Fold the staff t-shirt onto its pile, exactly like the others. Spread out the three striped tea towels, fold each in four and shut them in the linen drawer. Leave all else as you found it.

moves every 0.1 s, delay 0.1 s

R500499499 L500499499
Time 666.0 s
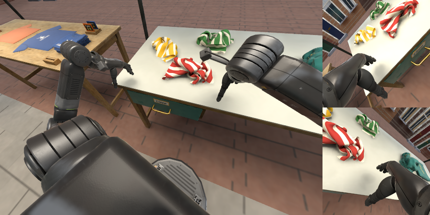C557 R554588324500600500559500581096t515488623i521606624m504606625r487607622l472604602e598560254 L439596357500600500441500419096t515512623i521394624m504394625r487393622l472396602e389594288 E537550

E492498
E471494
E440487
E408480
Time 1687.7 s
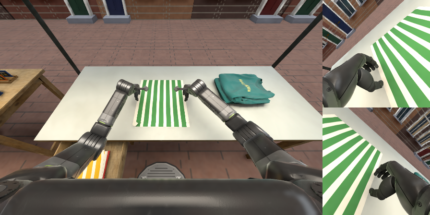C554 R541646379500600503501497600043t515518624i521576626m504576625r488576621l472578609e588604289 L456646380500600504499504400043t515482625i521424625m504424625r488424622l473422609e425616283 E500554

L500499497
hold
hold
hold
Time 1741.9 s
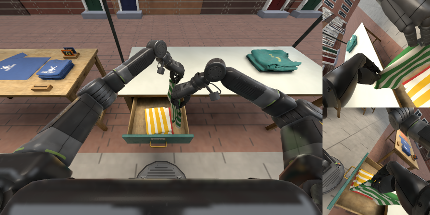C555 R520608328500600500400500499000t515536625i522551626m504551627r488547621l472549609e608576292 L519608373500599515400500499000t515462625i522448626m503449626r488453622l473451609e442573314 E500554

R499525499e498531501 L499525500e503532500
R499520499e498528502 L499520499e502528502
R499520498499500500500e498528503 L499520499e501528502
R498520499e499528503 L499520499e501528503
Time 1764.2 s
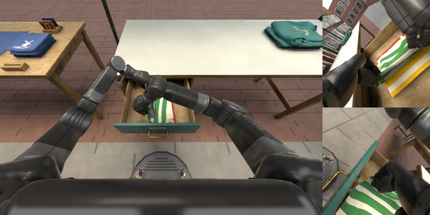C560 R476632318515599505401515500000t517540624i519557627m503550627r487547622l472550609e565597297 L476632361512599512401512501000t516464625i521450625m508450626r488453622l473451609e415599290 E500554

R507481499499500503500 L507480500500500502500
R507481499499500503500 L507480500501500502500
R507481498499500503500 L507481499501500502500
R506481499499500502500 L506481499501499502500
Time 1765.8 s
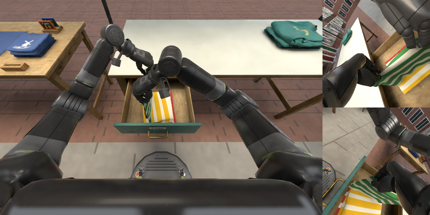C560 R479603318500600501400500499000t518540624i519557627m503550627r487547622l472550609e571588302 L479602361500599515400501499000t515464625i521450625m502450626r488453622l473451609e416586299 E500554

hold
R500499499
hold
hold
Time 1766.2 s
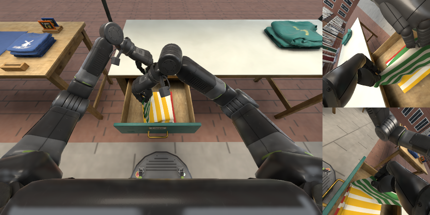C560 R479602318500600501400500499000t518540624i519557627m503550627r487547622l472550609e570587302 L479602361500599516400500499000t515464625i521450625m502451626r488453622l473451609e416585299 E500554

hold
hold
R500499498
hold
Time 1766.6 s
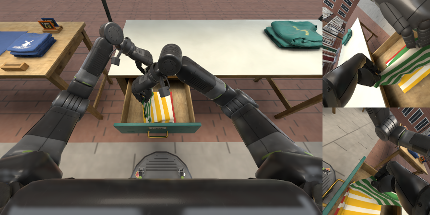C560 R479602318500600501400500499000t518540624i519557627m503550627r487547622l472550609e570587302 L479602361500599516400500499000t515464625i521450625m502450626r488453622l473451609e416585299 E500554

hold
hold
hold
hold
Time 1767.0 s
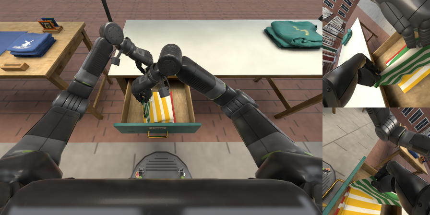C560 R479602317500600501400500499000t518540624i519557627m503550627r487547622l472550609e570587302 L479602361500599516400500499000t515464625i521450625m502450626r488453622l473451609e416585299 E500554

hold
hold
hold
hold
hold
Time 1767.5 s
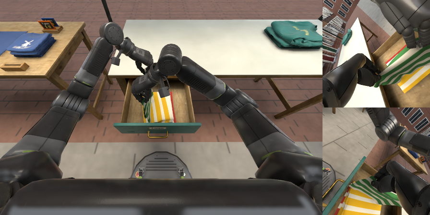C560 R479602317500600501400500499000t518540624i519557627m503550627r487547622l472550609e570587302 L479602361500599516400500499000t515464625i521450625m502450626r488453622l473451609e416585299 E500554

hold
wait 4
R496499499 L496498500
R491499499 L491498500
R486499499 L486499500
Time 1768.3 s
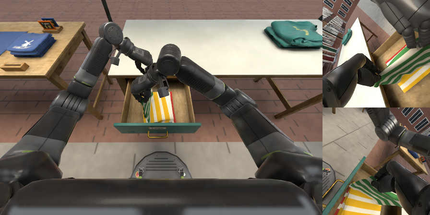C560 R477602318500600501400500499000t518540624i519557627m503550627r487547622l472550609e568587302 L477601362500599516400500499000t515464625i521450625m502450626r488453622l473451609e415585299 E500554

R484499499 L484500499
R483499499 L483499499
R484499499 L484499499
R485499499500500501500 L484499499
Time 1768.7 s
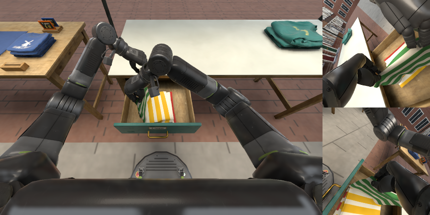C560 R471602318501600500400501499000t518540624i519557627m503550627r487547622l472550609e564586303 L471602361500599516400500499000t515464625i521450625m502450626r488453622l473451609e412585297 E500554

R485499499 L484500499
R485500499 L485500499
R485500499 L486501500
R485502499 L485503500
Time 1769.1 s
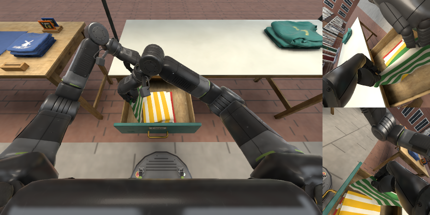C560 R465602318500600500400500499000t518540624i519557627m503550627r487547622l472550609e558586304 L464602361500599516400500499000t515464625i521450625m502450626r488453622l473451609e408585295 E500554

R484505499 L484506499
R485509498500500500500 L485509499
R487511498 L487510499
R492511499 L492511499
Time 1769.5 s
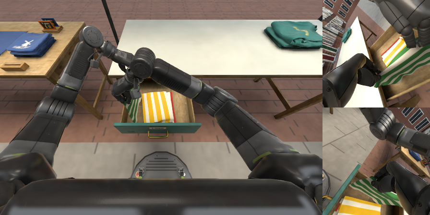C560 R458605318500600500400500499000t518540624i519557627m503550627r487547622l472550609e552586304 L458606361500599516400500499000t515464625i521450625m502450626r488453622l473451609e405586293 E500554

R498512499 L497512499
R504513499 L504513499
R508513499 L508512499
R511508499 L512508499
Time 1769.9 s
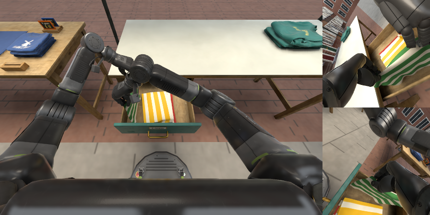C560 R458612318500600500400500499000t518540624i519557627m503550627r487547622l472550609e553589302 L457612361500599515400500499000t515464625i521450625m502450626r488453622l473451609e405589291 E500554

R514504499 L514503500
R517501499 L517501500
R519501499 L519500499
R519500499 L519500499
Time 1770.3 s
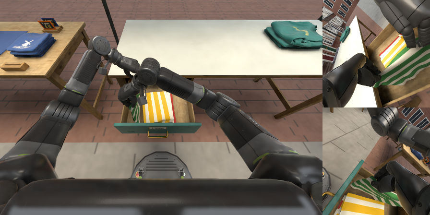C560 R463613318500600500400500499000t518540624i519557627m503550627r487547622l472550609e557591302 L463613362500599515400500499000t515464625i521450625m502450626r488453622l473451609e407590292 E500554

R518501499 L518500499
R518501499 L518501500
R518501499 L517501499
R517500499 L517500499
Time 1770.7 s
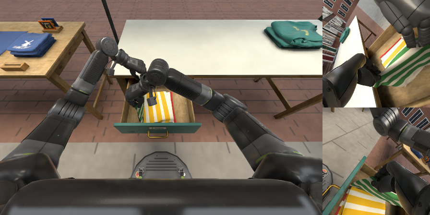C560 R470614318500600500400500499000t518540624i519557627m503550627r487547622l472550609e564592300 L470614362500599516400500499000t515464625i521450625m502450626r488453622l473451609e411591293 E500554

R517500499 L517500499
R514500499 L515500499
R510500499 L511500499
R505500499 L505499500
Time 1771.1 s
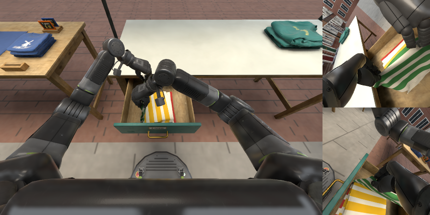C560 R476614318500600500400500499000t518540624i519557627m503550627r487547622l472550609e569593299 L476615362500599516400500500000t515464625i521450625m502450626r488453622l473451609e415591295 E500554

R502499499
hold
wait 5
R505501499 L505500499500500501500
R509503499500500501500 L509502499
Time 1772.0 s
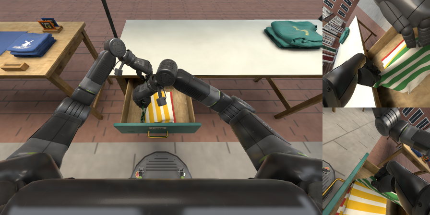C560 R477614318500600500400500499000t518540624i519557627m503550627r487547622l472550609e571593298 L477615362500599516400500499000t515464625i521450625m502451626r488453622l473451609e416591295 E500554

R514505498 L514504499500500501500
R516506499500500502500 L516506499500499502500
R516507499500500502500 L516507499
R516508499500500502500 L516507500501500502500
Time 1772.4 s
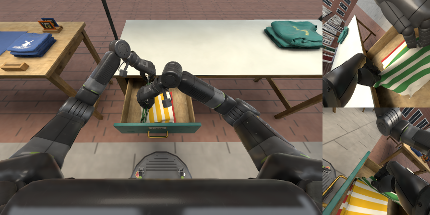C560 R482617318498600500400498499000t518540624i519557627m503550627r487547622l472550609e575594296 L481617362498599515400498499000t515464625i521450625m502450626r488453622l473451609e419592296 E500554

R516508499500500502500 L515508500501500502500
R515509499500500502500 L515509499500500502500
R515510499500500502500 L514510499500500502500
R514511499500500502500 L514510499500500502500
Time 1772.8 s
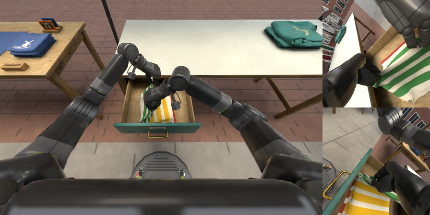C560 R489621318495600500400495499000t518540624i519557627m503550627r487547622l472550609e584597291 L488621362495599515400495499000t515464625i521450625m502450626r488453622l473451609e424593297 E500554

R514511499500500502500 L514510499500499502500
R514511499500500502500 L514511500500499502500
R513510499500500502500 L514511499501500502500
R513510499500500502500 L513511499501500502500
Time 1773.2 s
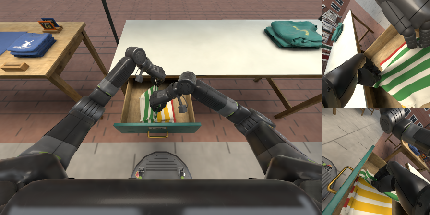C560 R494625318492600500400492499000t518540624i519557627m503550627r487547622l472550609e588599287 L493626362492599515400492498000t515464625i521450625m502450626r488453622l473451609e428593298 E500554

R513509499500500502500 L512511499
R512508499500501502500 L512511500500500502500
R512508499500501502500 L512511500500500502500
R512508499500500502500 L512511500501500502500
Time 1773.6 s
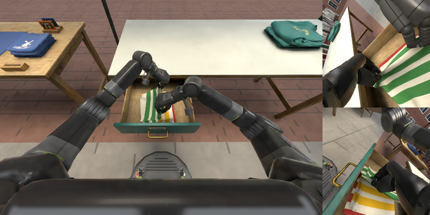C560 R499630318489599500401489499000t518540624i519557627m503550627r487547622l472550609e593600282 L499631362489598515401490498000t515464625i521450625m502450626r488453622l473451609e432594298 E500554

R513509499 L512512499501499502500
R512509499500500502500e511498492 L512512499500499502500
R512510499500500502500 L512512499500500502500
R511510499500500502500 L511512499500500502500
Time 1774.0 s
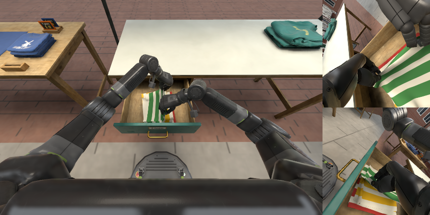C560 R505634318486599500401486499000t518540624i519557627m503550627r487547622l472550609e599600277 L504637362486598515401486497000t515464625i521450625m502450626r488453622l473451609e439595299 E500554

R511511499500500503500 L511512499500500502500
R511512499500500503500 L511512500501499503500
R512513499500500503500 L512512500501499503500
R510513499500500503500 L510512499500500503500
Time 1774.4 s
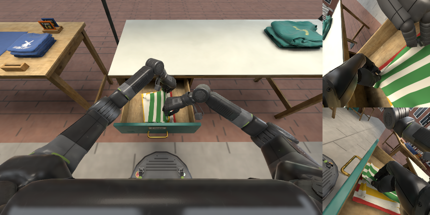C560 R509639318483599500401483499000t518540624i519557627m503550627r487547622l472550609e601601274 L509642362482597515402483496000t515464625i521450625m502450626r488453622l473451609e443595299 E500554

R509511499 L508510499500500502500
R506508499500500501500 L506507500
R502503499
L500500499
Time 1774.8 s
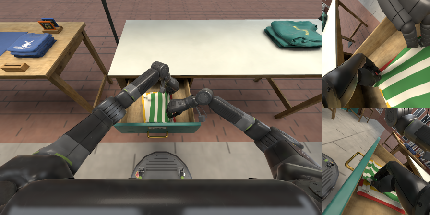C560 R513644318479598500402479499000t518540624i519557627m503550627r487547622l472550609e603602270 L512647362479597515402480496000t515464625i521450625m502450626r488453622l473451609e448594299 E500554

L499499499501500500500
hold
hold
hold
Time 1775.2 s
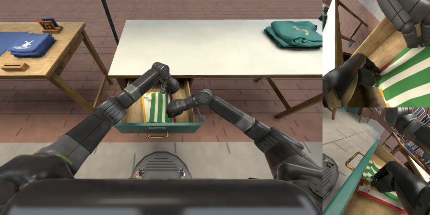C560 R513644318479598500402479499000t518540624i519557627m503550627r487547622l472550609e603602270 L512647362479597515402480496000t515464625i521450625m502450626r488453622l473451609e448595299 E500554

R500499499t501530485m502488493r500501500 Lt504468485i498518492
Rt500519491i501486495m501496496r500507500l499505501 L500498500t502478491i499509496m502504497r499494501l498495501
R501499499t497498498i502503498m499511499r498521502l498513502 L501498500t501498498i500490501m502489500r498483501l498483501
R501499499t496483500i501513499m498519498r500521501l500522501 L502498500500500500500t500513500i500481501m501482500r499476501l500477500
R502499499t496480501i501515499m500517499r501517499l501518499 L502499499t500518500i500481500m501481499r500482500l501482499
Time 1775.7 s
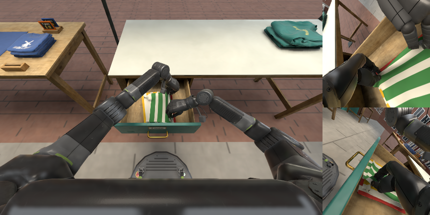C560 R513644318479598500402479499001t518540624i520558627m504555627r487555623l471555610e603602270 L513647362479597515402479496000t515463624i521448626m502447626r487446622l471445610e448595299 E500554

Rt498483501i501513499m500513499r501509498l502511499 Lt499516501i500485499m501486499r501490499l501492499
R501499499t500493500i500505499m500505499l501505499 L501499499t500506500i500493499m501493500r501496499l500496499e499495503
R501499500i500501500m500501500r500502500 L501499499t500501500e499494504
R502499500 L501498499e499494504
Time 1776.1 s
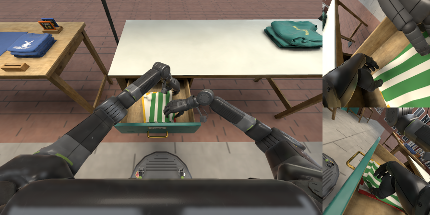C560 R514644318479598500402479499037t515521624i521573625m504573625r487572622l472573609e604602269 L514647362479597515402479496036t515479624i521428625m504428625r487428622l472427609e449594299 E500554

R502500499 L501499499e500496503
R502499499t500501500 L501499499i500501500m500501500e501497503
L501499499
R500499500 L501498499
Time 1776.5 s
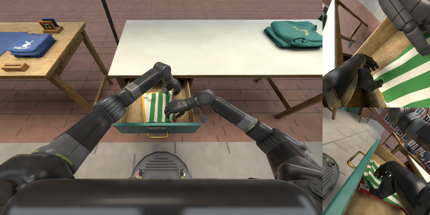C560 R515644318479598500402479499036t515521624i521572626m504572625r487573622l472574609e605601269 L514647362479597515402479496037t515479624i521428625m504428626r487427622l472425609e448592301 E500554

R500499499
R500499499
hold
hold
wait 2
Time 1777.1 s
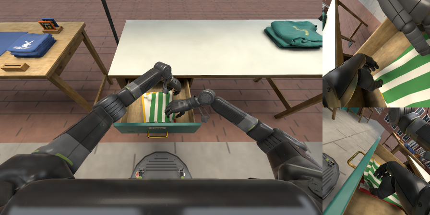C560 R515644318479598500402479499036t515522624i521572626m504572625r487573622l472574609e605601269 L515647362479597515402479496036t515479624i521428625m504428626r487427622l472425609e449592301 E500554

R498499500 L498499499
hold
hold
hold
R503493499 L503494499e501494504
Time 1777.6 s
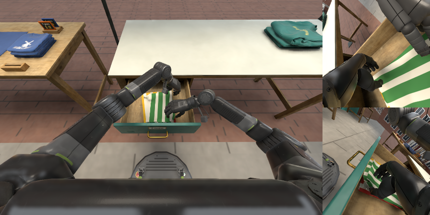C560 R515644318479598500402479499036t515522624i521572626m504572625r487573622l472574609e604602269 L515647362479597515402479496036t515479624i521428625m504428626r487427622l472425609e448592301 E500554

R507487499 L507488499e502489507
R508481500 L507480500e500488507
R505477499500500499500 L504476499500500498500
R502474499500500497500 L500473499500501497500
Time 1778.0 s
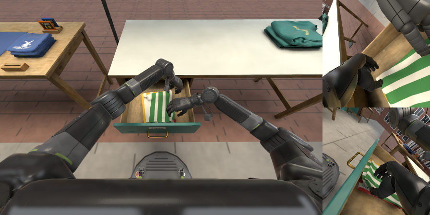C560 R518637318480598500402480499036t515522624i521572626m504572625r487573622l472574609e607598269 L517640362480597515402480496036t515479624i521428625m504428626r487427622l472425609e448588303 E500554

R500472500500500497500 L497471499500501497500
R500473500500500496500 L496471498500500497500
R500475500 L496473498500500496500
R501477499500502498500 L495476498500499496500
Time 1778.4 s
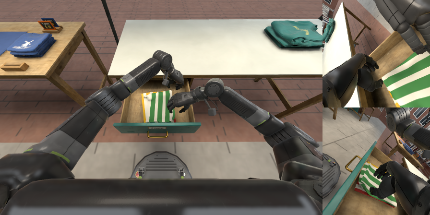C560 R518627318484599500401484499036t515522624i521572626m504572625r487573622l472574609e608594273 L516629362485598516401485497036t515479624i521428625m504428626r487427622l472425609e444586304 E500554

R502479499500505498500 L495479498500497496500
R504480498500507499500 L492480497499496495500
R506480497500508500500 L489481497499495494500
R509481497500508501500 L485482497500495495500
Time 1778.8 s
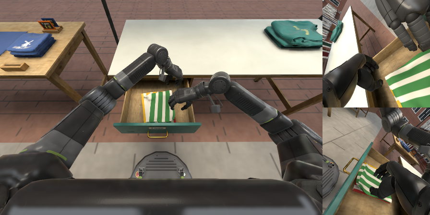C560 R521619318486599501401486508036t515522624i521572626m504572625r487573622l472574609e611591273 L514621361491599514401492491036t515479624i521428625m504428626r487427622l472425609e438586304 E500554

R510482497500508501500 L483482496500495495500
R513483497500508501500 L480483495500495495500
R515483496501508500500 L478484495499494494500
R516484495500508500500 L476485495499495494500
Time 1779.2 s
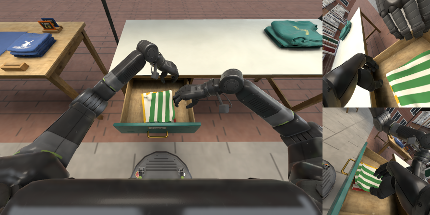C560 R526611317485599504403484520036t515522624i521572626m504572625r487573622l472574609e617586268 L506614359497599514401499484036t515479624i521428625m504428626r487427622l472425609e428587302 E500554

R517486494500508501500 L474486495500495495500
R520486494500509501500 L471488494500495495500
R522487494500509500500 L469488494499494495500
R523488494500508500500 L467489494499494494500e470502486
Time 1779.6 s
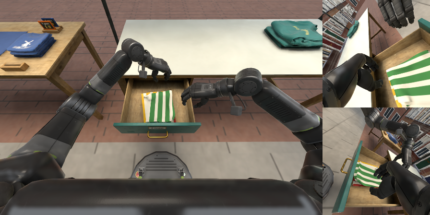C560 R533606315484599505406483530036t515522624i521572626m504572625r487573622l472574609e622582263 L497609358503599514403506477036t515479624i521428625m504428626r487427622l472425609e420589299 E500554

R523490494500507501500 L467491494500495495500e470502485
R519492494500506501500 L472494494500496496500e476502486
R514495495500505500500 L479497495499497497500e483502490
R508497498 L488498497
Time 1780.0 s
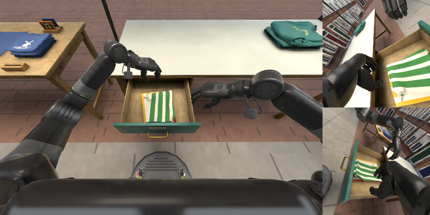C560 R543603314484598507410482540036t515522624i521572626m504572625r487573622l472574609e630572252 L484607355509599514406513470036t515479624i521428625m504428626r487427622l472425609e407591292 E500554

R502499499
hold
hold
hold
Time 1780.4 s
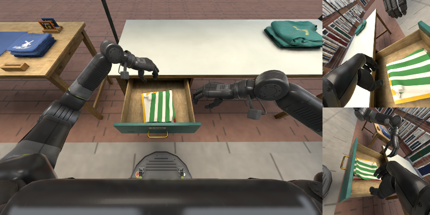C560 R544603313484598507410483541036t515522624i521572626m504572625r487573622l472574609e631571251 L483607355509599513406513470036t515479624i521428625m504428626r487427622l472425609e406590292 E500554

R495504500500499499500t500504500i500494500m500495500r500495500l500495500 L497498496501499499500t500498500m500501500r500502500l500502500
R489509501500497499500 L494498493501498499500t500493499i500503499m500502499
R483513501499496498500t500504500i500494500m500495500r500495500l500495500 L491499491500497498500t500498500i500501500m500501500
R480516502499495497500t500503500i500494500m500495500r500494500l500495500 L489499489499496498500t500493499i500504500m500502500
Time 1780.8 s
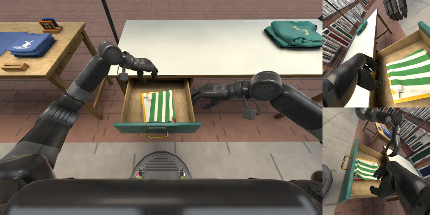C560 R541606314485599506409484538028t515525624i521567626m504568625r487569622l472570609e629574253 L482606354510598514406514468031t515475624i521430625m504429625r487429622l472427609e404591290 E500554

R479517502500494497500t500503500i500494500m500495500r500495500l500495500 L488499488499495498500t500502500i500500501m500500501
R481517502500494497500t500503501i500494500m500495500r500494500l500495500 L488498488500495498500
R482517501499494498500t500503501i500494500m500495500r500494500l500495500 L488498487500496498500t500504501
R482517501499494498500t500504500m500495500r500494500l500495500 L488497487500496498500
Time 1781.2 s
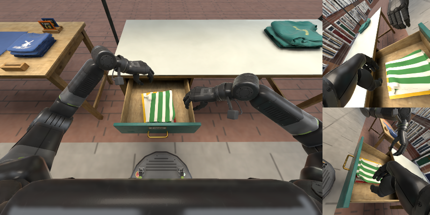C560 R532614315489599504405488530017t515529625i521559626m504561626r487561622l472563609e622584262 L477606348512598514410517461032t515476624i521430626m504429626r487429622l472427609e398593284 E500554

R483517501500494497500t500506500m500495500l501496500 L488497488500496498500m500500499
R485516501500494497500t500507500 L488498488500496498500
R486515501500495497500t500506500 L487498488500495498500
R487515501500495498500t500505498i500497499m500498499l500499500 L487498487499495498500
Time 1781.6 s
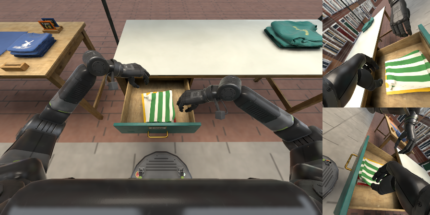C560 R526622316493600502403492522006t515536625i521557626m504556626r487557622l473559609e615590268 L472605344514598515413520455032t515477625i521430626m504430625r487429622l472427609e392593278 E500554

R488515500500496498500t500502500i500499500m500500499 L487497487499495498500
R489515499501496498500 L487497487499495498500
R489514499502497498500i500501500m500501500 L486497487499495498500
R489515499501497498500 L486496487499495498500
